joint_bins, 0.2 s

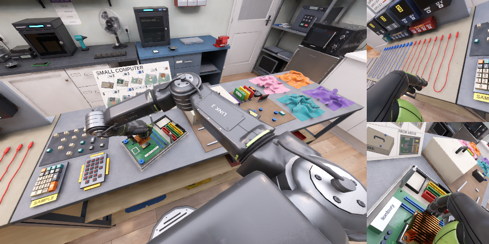R joints 91 -1 -107 77 -103 107 -29, 484 -16 87, 0 -1 -100, 28 -96 1, 52, tips 16 17 124, 23 83 125, 6 83 125, -10 43 56, -22 42 51. L joints -11 66 40 129 55 -104 48, 349 470 219, 0 0 -100, -82 -57 1, 96, tips 15 12 123, 21 -106 124, 4 -106 125, -13 -107 122, -28 -104 102. Torso joints 463. Base. Head -28 48. Camera 93 -34 571, 59 -32 -74, -47 -88 0

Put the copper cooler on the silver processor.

122 127 124 125 124 123 129 98 128 128 128 128 128 128 128 128 128 128 128 128 128 128 128 128 128 128 128 128 128 128 255 128 128 128 128 128 128 128 128 128 128 128 128 128 128 128 128 128 128 128 128 128
